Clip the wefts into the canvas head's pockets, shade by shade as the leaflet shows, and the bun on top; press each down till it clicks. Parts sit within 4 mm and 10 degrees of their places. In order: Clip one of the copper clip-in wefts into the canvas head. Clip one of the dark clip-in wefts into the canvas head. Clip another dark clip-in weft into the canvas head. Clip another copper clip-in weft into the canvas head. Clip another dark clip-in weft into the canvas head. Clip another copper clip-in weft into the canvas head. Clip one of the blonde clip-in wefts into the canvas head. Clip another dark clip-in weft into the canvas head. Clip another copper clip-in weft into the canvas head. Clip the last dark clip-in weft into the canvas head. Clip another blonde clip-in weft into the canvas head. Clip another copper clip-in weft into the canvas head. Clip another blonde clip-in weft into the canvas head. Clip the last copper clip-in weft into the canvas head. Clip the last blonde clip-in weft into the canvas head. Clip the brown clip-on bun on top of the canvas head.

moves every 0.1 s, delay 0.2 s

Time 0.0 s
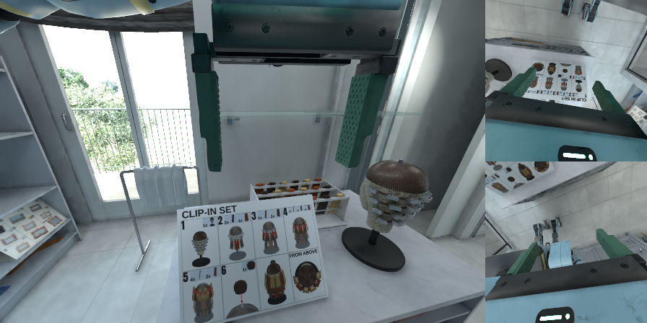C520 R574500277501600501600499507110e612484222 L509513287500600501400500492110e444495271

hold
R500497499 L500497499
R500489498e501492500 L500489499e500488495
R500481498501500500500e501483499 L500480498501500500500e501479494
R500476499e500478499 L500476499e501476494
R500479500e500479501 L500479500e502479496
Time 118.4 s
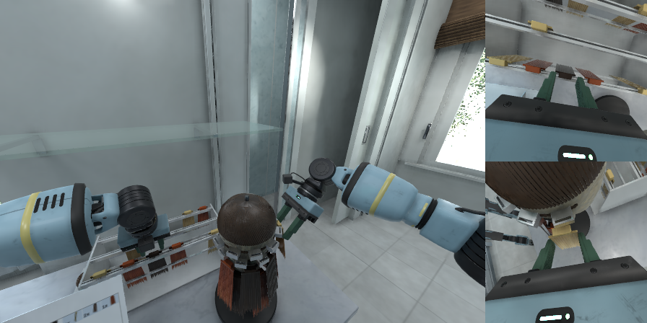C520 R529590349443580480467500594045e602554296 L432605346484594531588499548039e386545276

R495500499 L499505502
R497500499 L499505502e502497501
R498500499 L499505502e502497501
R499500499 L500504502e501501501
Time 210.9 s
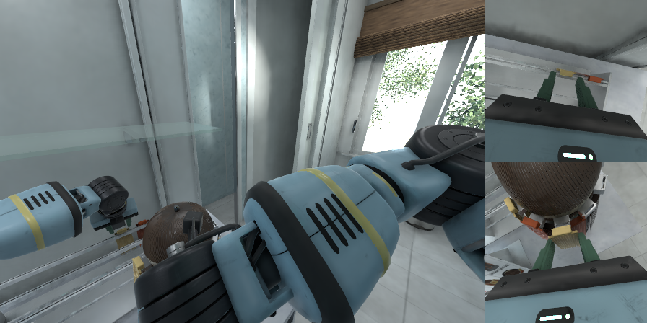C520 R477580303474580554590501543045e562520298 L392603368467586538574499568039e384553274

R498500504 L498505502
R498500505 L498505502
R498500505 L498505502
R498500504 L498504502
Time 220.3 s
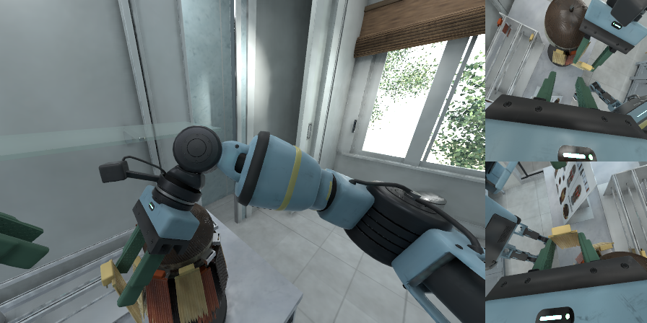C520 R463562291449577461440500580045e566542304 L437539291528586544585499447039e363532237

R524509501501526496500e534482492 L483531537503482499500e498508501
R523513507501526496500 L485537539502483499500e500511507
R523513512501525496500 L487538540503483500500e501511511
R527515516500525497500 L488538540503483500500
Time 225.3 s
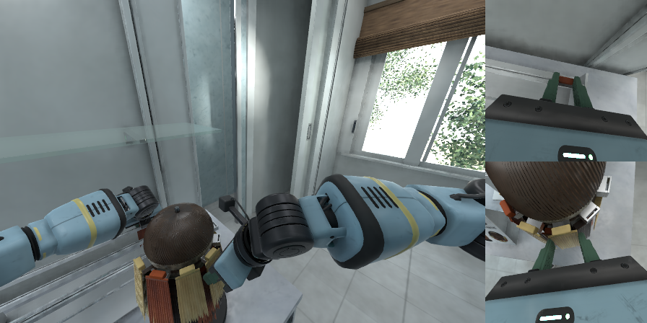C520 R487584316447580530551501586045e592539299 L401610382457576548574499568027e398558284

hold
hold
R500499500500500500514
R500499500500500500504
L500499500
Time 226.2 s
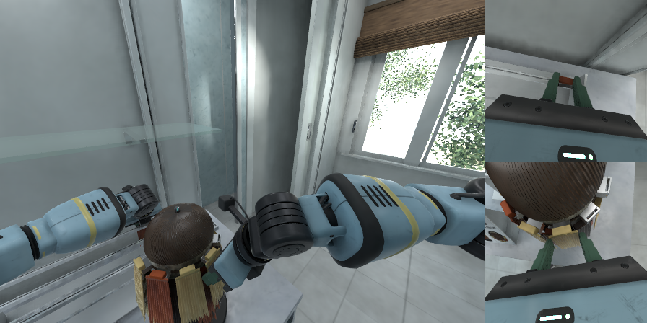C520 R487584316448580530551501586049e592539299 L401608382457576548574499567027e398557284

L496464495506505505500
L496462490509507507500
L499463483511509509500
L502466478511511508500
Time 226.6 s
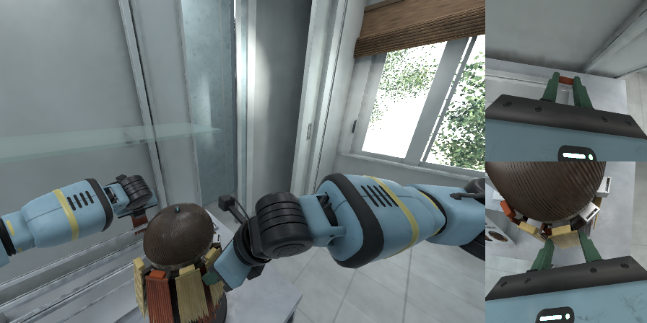C520 R487584316447580530551501586049e592539299 L400594380455570556577499563027e393552281

L506471473511513507500e469489471
L510475468510514505500
L514480464507516504500
R501500499 L517484463505517502500
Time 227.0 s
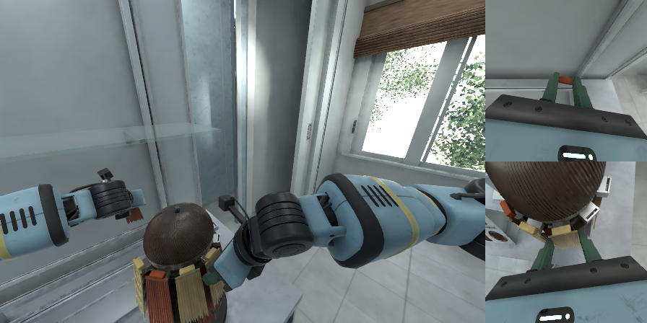C520 R487584316447580530551501586049e592539299 L403579367461552576589499546027e376546266

R505499497 L519489464503518501500
R510497494500499500500 L520490465500518500500
R513492490500496500500 L520489466498519500500
R513487487500492501500 L519488467496519499500
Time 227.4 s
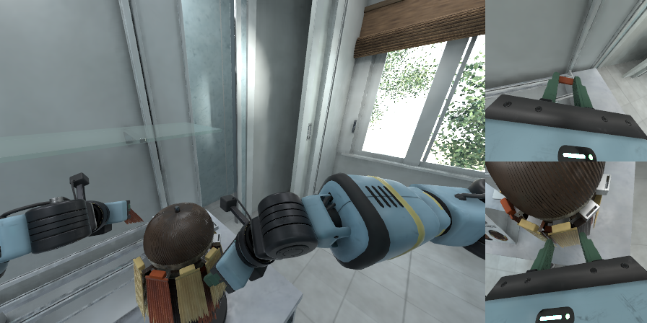C520 R488583315447580530550501586049e593539298 L410574353478547586597500525027e368546255

R507481486501487501500 L517486469494518499500
R499477487501483502505 L517483469492517500500
R487474489500478502500 L516480467491517501500
R476473490500474502500e484497507 L516477465490517501500e495488479
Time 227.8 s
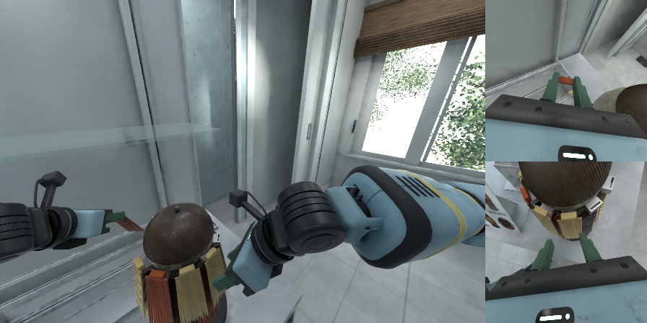C520 R492577310443579523537500593049e600538295 L418568339502552585600500498027e361546241

R468473489500473502500 L515473461490516501500
R465474489500473503500 L515470458490515502500
R467475488500473503500 L516469456490514502500
R472475488500473503500 L517470456490513503500
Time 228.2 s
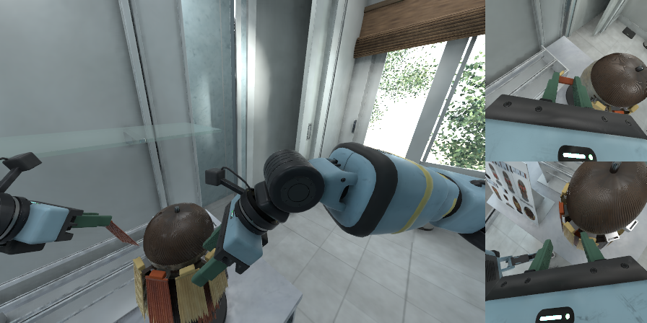C520 R481565305436577499500501600054e594537298 L425557323519563575597500475027e359542232

R476473490500473503500 L519472457490513504500
R478470493500474503500e457497506 L521474457490514504500
R479473495499475503500e457494502 L522481461491514504500e505488510
R478478495499477503500 L523489466492513504500e505492515
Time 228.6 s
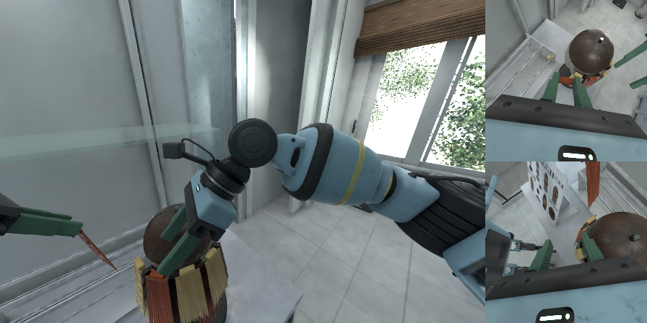C520 R470553300439574472460501591054e576539303 L432545304529574561590501457027e359537230

R476485494499481502500 L523497474493512504500
R477495492499485501500 L521505482493511503500
R479502489499489501500 L519509489495509503500
R482508489499493501500 L515511494497507502500
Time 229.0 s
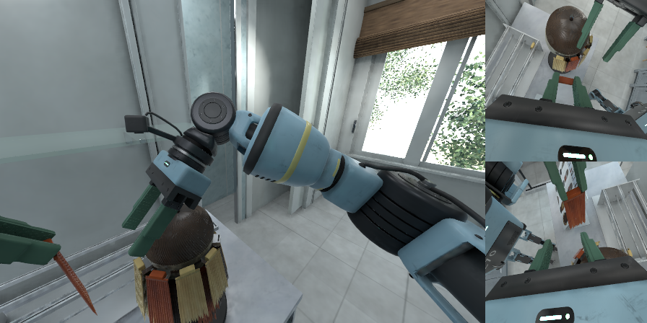C520 R459545297450571451431501572054e553537302 L443542290534582545579500439027e362532236

R488508492 L510509498498504501500
R493505495 L506506500
R497503498500500500500
hold
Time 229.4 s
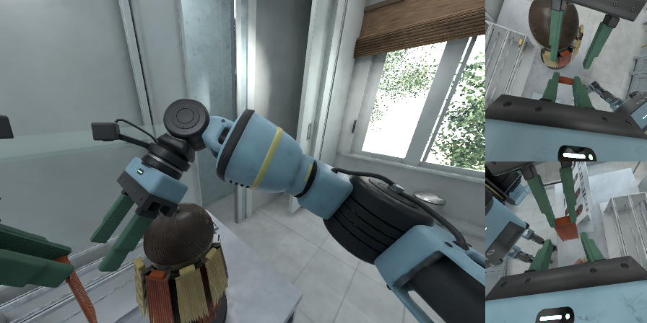C520 R453548294452570447426501567054e547539301 L447546288535584540575500434027e363532239

hold
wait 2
R499504497
R497508494500499500500
R494510493
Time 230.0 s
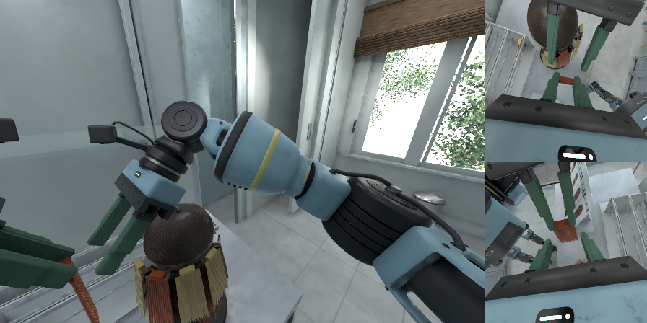C520 R453548294453570447426501567054e546539301 L448546288535584540575500434027e364532240

R493510492e498502500
R493509493
R495507494
R497506495
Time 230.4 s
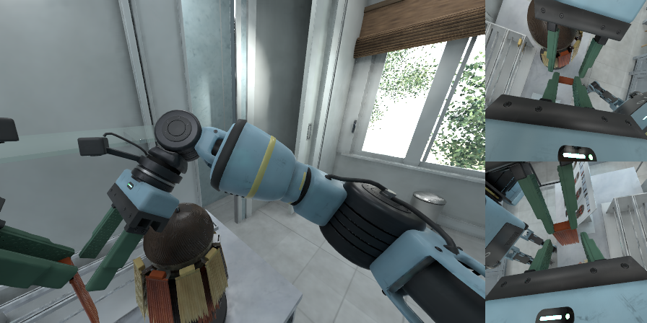C520 R451552291453570447425501566054e546541301 L448546288535584540575500434027e364532240

R498504497
hold
R499501500
R500501500500500500479
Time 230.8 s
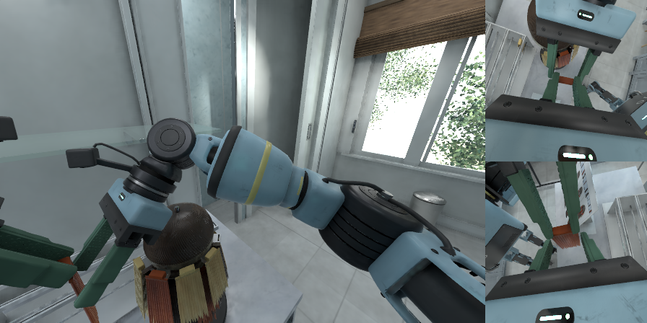C520 R449554288453570447425501567054e545542301 L448546288535584540575500434027e364531240

R500500500
hold
hold
hold
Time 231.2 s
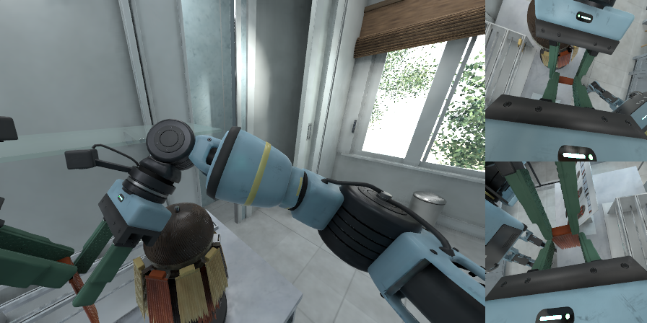C520 R449555289453570447425501567046e545542301 L448546288535584540575500434027e364531240

hold
L500500500500500500514
L500500500500500500512
hold
hold
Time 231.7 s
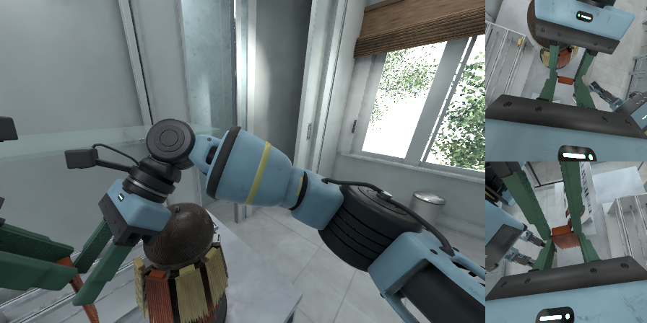C520 R449555289453570447425501567045e545542301 L448546288535584540575500434040e364531240

R502502502 L499498499
R504505504 L497494498
R511509507500501500500 L492490497500498500500
R519513509 L487488498499495501500
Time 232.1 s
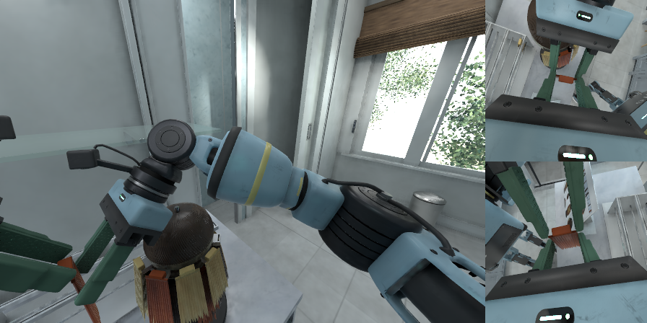C520 R449555289453570447425501567045e545542302 L447545288535584540575500434039e364531240

R528515508500504500500 L482490502498490501500
R535515504500507499500e546509505 L478496508498486502500
R539513500502511498500e550503503 L476504513498484502500
R538511497503514496500e551496499 L476513517498483502500
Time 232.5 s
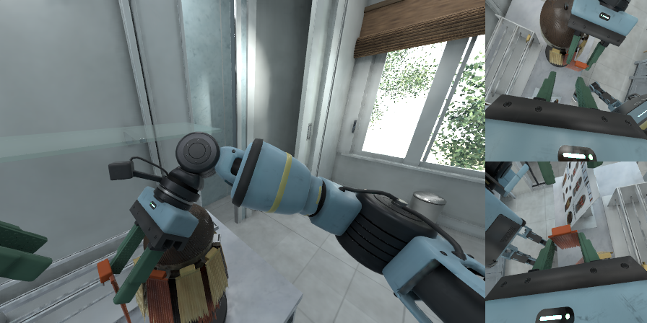C520 R459561292451570449429501570045e554546304 L441541288530585542582499443039e363531238

R534510498504515495500 L476522520497482501500
R532509502504515494500 L477529523497482501500
R530510508503515494500 L479536526498483501500
R530512514502514495500 L481540528498483501500e498511503
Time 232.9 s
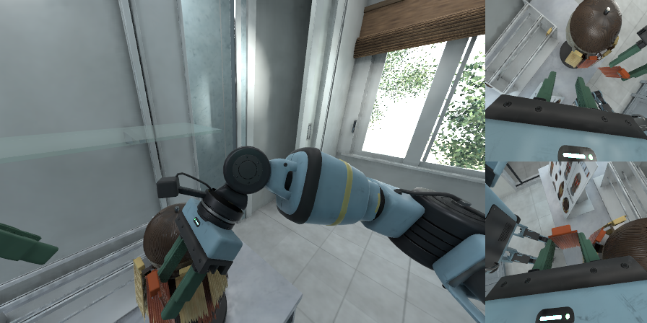C520 R474566292445576464445500584045e576546304 L430548296517588545594499466039e362533236

R530514521502513496500 L483543528498483501500e500509506
R531515529501512498500 L485543528499483501500e502509510
R530515536500511500500 L486543528499483501500
R527514541499510501500 L487542528499483500500
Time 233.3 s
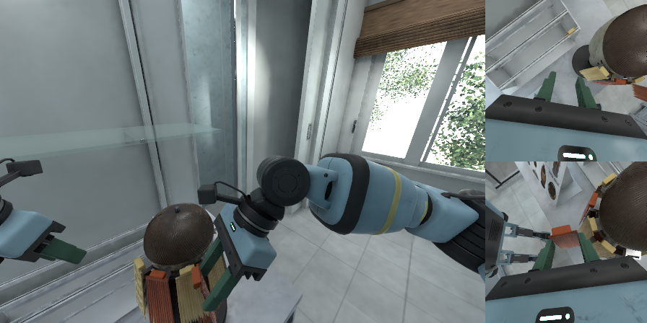C520 R489572301444580480466500594045e594546299 L421568310503590544600499494039e362539239

R522512543500509502500e517509493 L490538528498482500500
R515512541500509502500e509505496 L492534527498482500500
R507510538500509501500 L496528527497482500500
R498509533500509500500 L499522526496483499500
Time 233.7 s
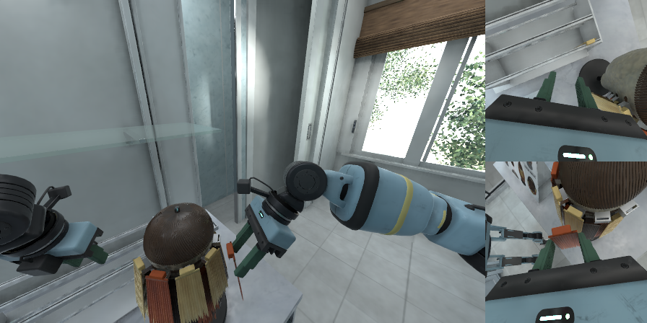C520 R498577316440579486478500598045e601549296 L417583320493591541599499517039e363542245

R490508525501508499500 L503518526495483498500
R486505517501507498500 L507513525494483497500
R487503510500505499500 L512509525492485496500e525498533
R490502504 L516506524491486495500e528495532
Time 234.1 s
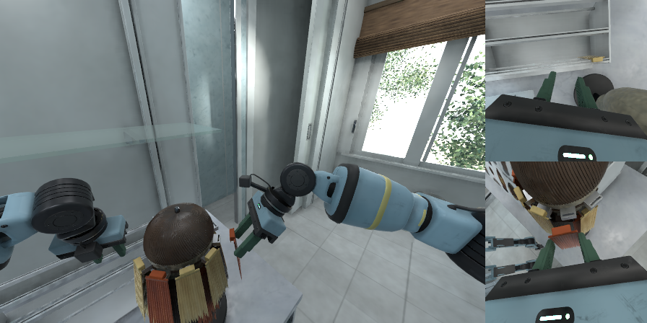C520 R497581329439579494490500600045e598551298 L417593331486594532591499542039e370544257

R495501501500501500500 L519505524490488494500
L519505523490490493500
L517511518490492493500
L514510516492493493500
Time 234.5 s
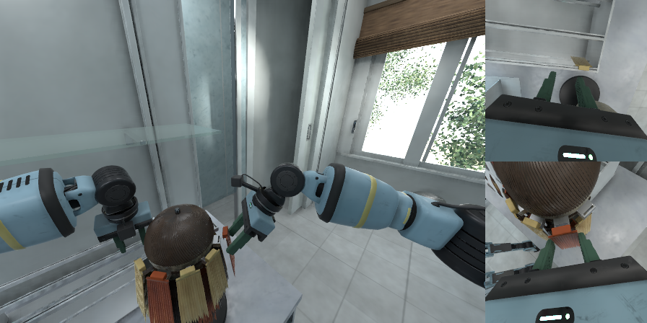C520 R493583331440580496494501600045e594551300 L425597344491599512579500561039e385545275

L510514513494495494500
L507516510496497496500
L504515506498498497500
L502510503499499498500
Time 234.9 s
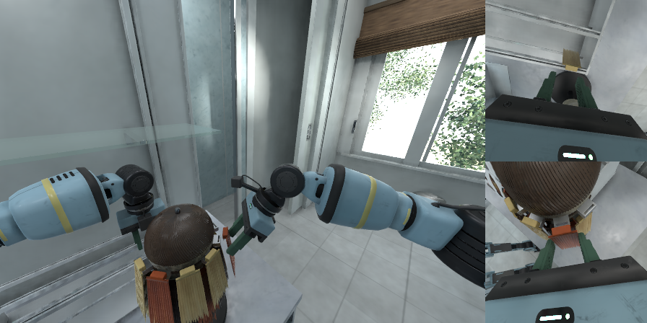C520 R493583331440580496494501600045e594551299 L429602349498600502574500567039e392548280

L501505501
L500502501
hold
hold
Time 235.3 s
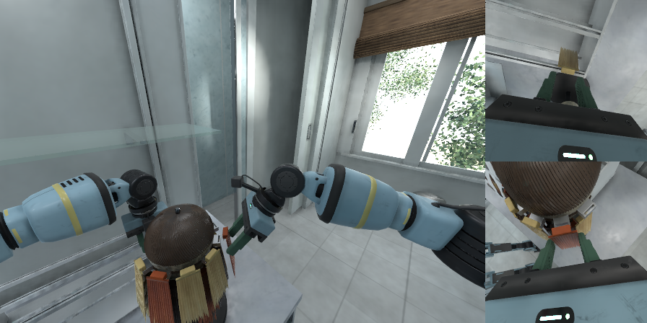C520 R493583331439579496494501600045e594551299 L430606350500600501573499568039e394551282

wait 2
R499500501 L500501500
R498500501 L500503500
R496501500 L500505500
R495501500 L501505500
R495500500 L501505500
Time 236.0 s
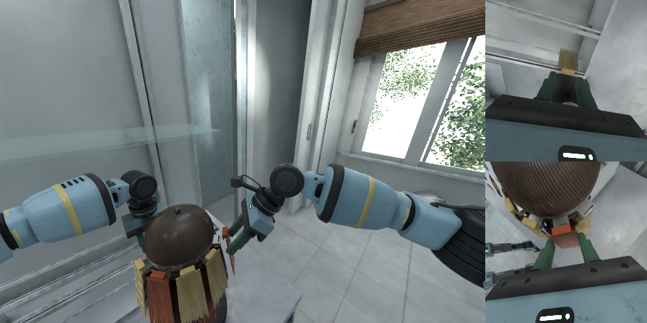C520 R493583332439579496494501600045e594551300 L430606351500600501573499568039e394551282

R495499499 L500505500
R496500499 L500506500
R497500500 L500505500
R498501500 L500505500
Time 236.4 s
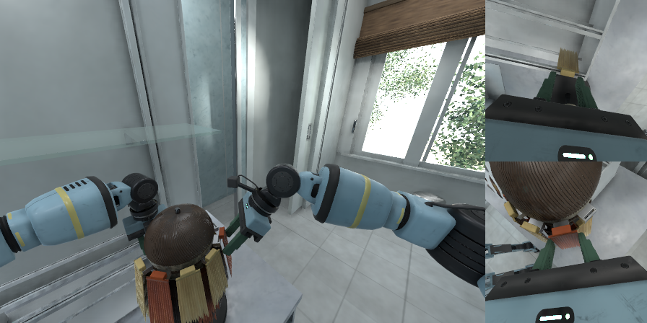C520 R491583331439579496494501600045e592551300 L430609350500600501573499568039e394552282

R499501500 L500505500
R500502500 L500505500
R500502500 L500505500
R500503500 L500504500
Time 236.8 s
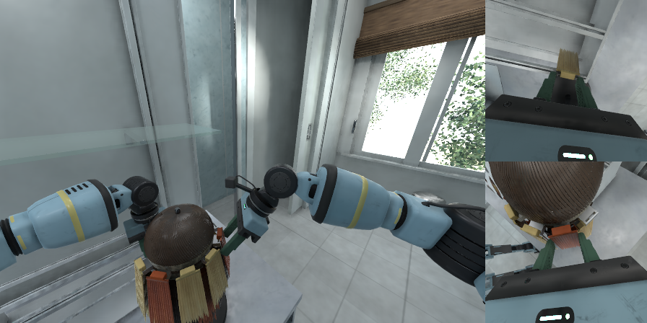C520 R490583331439579496494501600045e591551301 L430611350500600501573499568039e394554282

L500502500
R500503500 L500500500500500500476
R500504500 L500500500
R500506500
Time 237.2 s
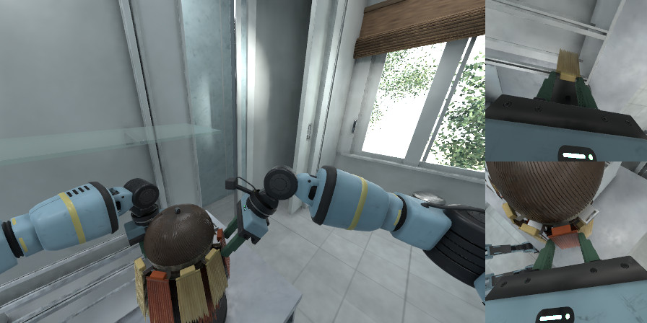C520 R490584331439579496494501600045e591552301 L430612351500600501573499568039e394554282

R500505501
R500500500
hold
hold
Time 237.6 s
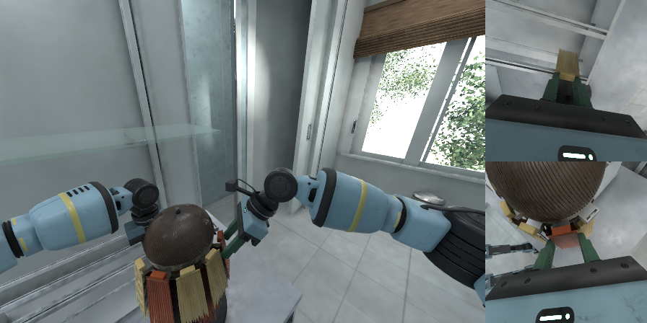C520 R490585331439579496494500600045e591553301 L430612351500600501573499568027e394554282

hold
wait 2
R499499501500500500514
R499499501500500500504
hold
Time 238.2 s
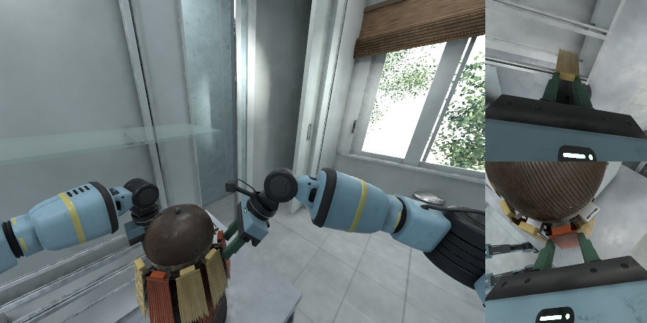C520 R490585331439580496494500600049e591552301 L430612351500600501573499568027e394554282

L500496500
L500490500
L498483499501501501500
L495479497503501502500
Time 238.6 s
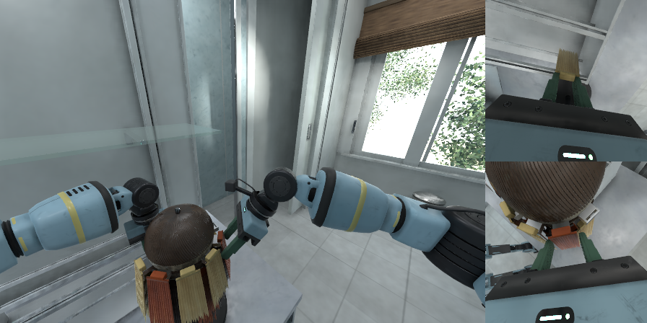C520 R490585331440580496494500600049e591552301 L430610351500600501573499568027e394553282

L492477494505502504500
L490477490506504506500
L486479485509506508500
L483481479511508509500
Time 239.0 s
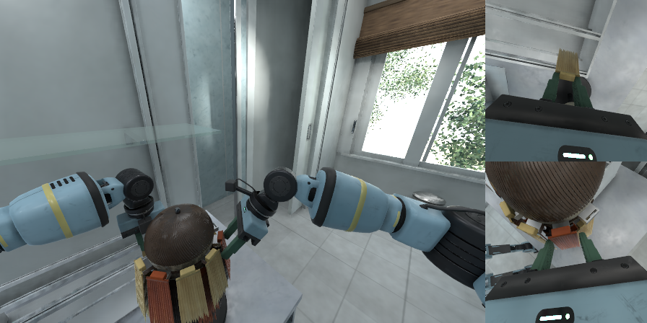C520 R490585331440580496494501600049e591552301 L427602349496600507575499566027e391550280

L481482474512510509500
R500500500 L482482472512512508500e469491467
R504499500 L486482470510514506500e471493465
R509498500 L489481469508515505500e473494464
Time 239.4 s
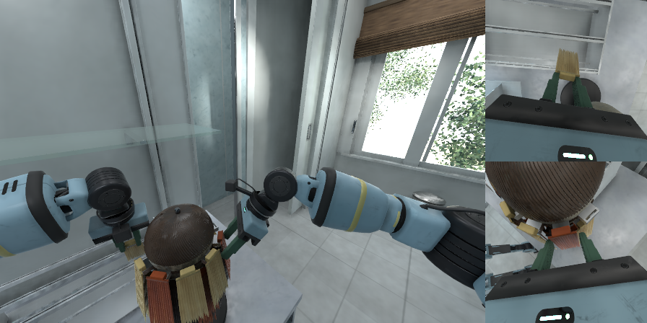C520 R490585331439579496494501600049e591552301 L420594339485596525583499555027e380546270

R513492499500498500500 L494479470506517503500
R515490497500496499500 L499480471504518501500
R513482493500494499500 L503477472501518500500
R507474488500491499505 L505474474499519500500
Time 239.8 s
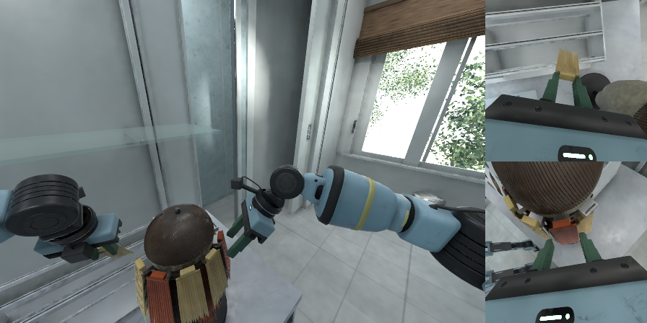C520 R494583331440580494492501600049e594552300 L417585325487591540594499533027e368543254

R496468481500488499500 L508472475497519500500
R485466476500486498500e482481505 L509469476495518500500
R475467472500485498500e472478507 L511466477494518500500
R469469470500485499500e467480507 L513464476493518500500
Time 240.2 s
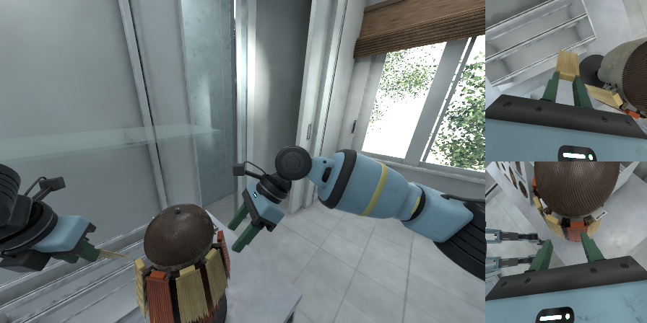C520 R495571324442581486477500597054e594548299 L419574314498591541600500506027e363541244

R465472471501485499500e460482507 L515462475493518500500
R462474472501485498500e456482505 L517460473493518501500
R462472475501484498500 L520462472494518501500
R464468480501484499500 L524467472495518501500
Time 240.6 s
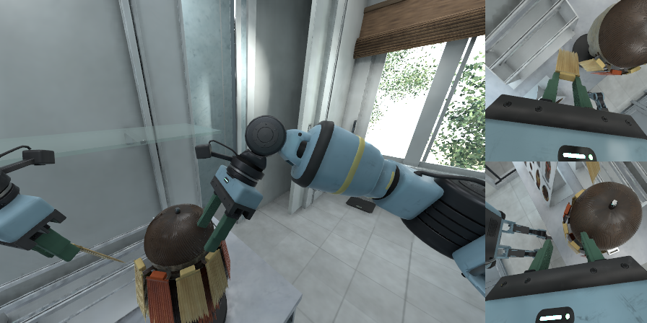C520 R481558312449582474455500589054e580539302 L425557303507595531598500478027e364536243

R467472483501485499500 L525477475496518501500
R470476484501486499500 L525486479497517501500e509486508
R472486483501488499500 L523496483498515501500
R473496483501491499500e467492491 L520502487499514501500
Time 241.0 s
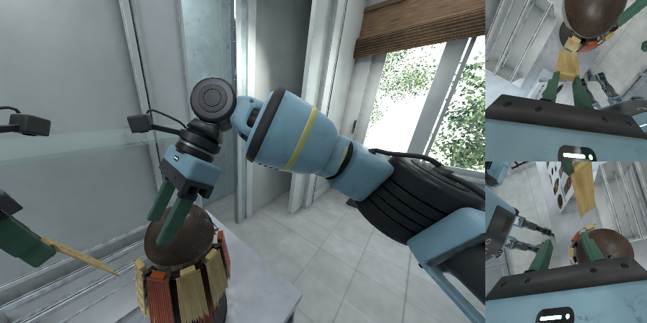C520 R466546303458584464436501576054e558531302 L435545291513597523588500453027e368528247

R478505485501494500500e479496494 L516507492499511500500
R484509488501497500500 L513511495499508500500
R491509492 L509510498499505500500
R495507495500500500500 L505508499499503500500
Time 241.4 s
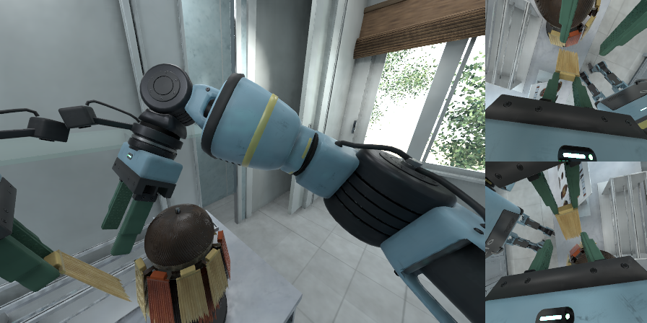C520 R455545296464585461426500567054e543528298 L444548286515597518577500436027e371526251

R498504498 L502505500
hold
hold
hold
